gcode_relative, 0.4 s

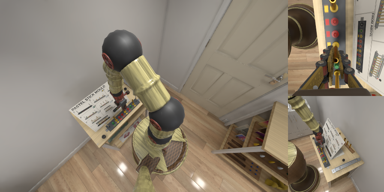R 403 -19 909, 0 0 -100, 100 1 0, 10. Base. Camera 21 141 1755, 34 -38 -86, -75 -67 0

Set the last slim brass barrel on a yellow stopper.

G91 G1 X0.2 Y0.0 Z-6.8 A1.4 B0.0 C0.5 S0.0
